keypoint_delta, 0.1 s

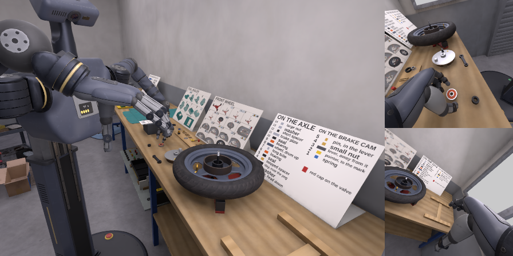R -108 156 382, 25 97 7, 93 -26 27, 96, tips 15 -11 124, 21 103 125, 4 105 126, -13 105 122, -28 103 103. L -181 480 1143, -32 91 -27, -64 1 77, 30, tips 15 -16 124, 15 -78 126, 6 -43 74, -10 -40 67, -21 -39 59. Base. Camera 523, 1 34 94, 100 -2 0

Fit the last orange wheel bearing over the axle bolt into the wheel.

R500500500t500500500i500502500m501500500r500501500l500500500 L502503498502501497497501504t500500500i500500500m500499500r500500500l500500500 B500500500
